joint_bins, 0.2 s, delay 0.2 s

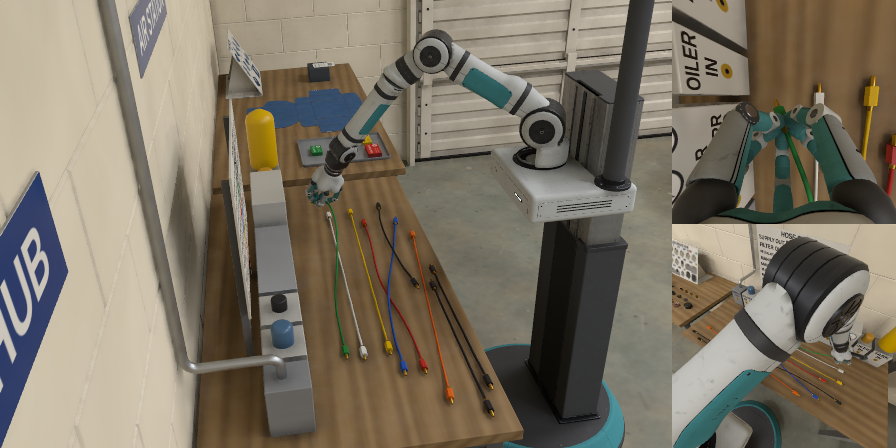R joints 25 52 92 -58 15 -92, 662 -337 89, 32 -40 -86, -44 75 -50, 6, tips 0 -11 141, 11 -5 142, 9 7 142, -8 7 142, -11 -4 142. Torso joints 774. Base. Camera 804 1659 1118, -9 -87 -49, -99 13 -5

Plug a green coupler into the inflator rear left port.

136 123 143 120 94 102 23 128 128 128 128 128 128 128 128 128 128 128 128 128 128 128 128 128 128 128
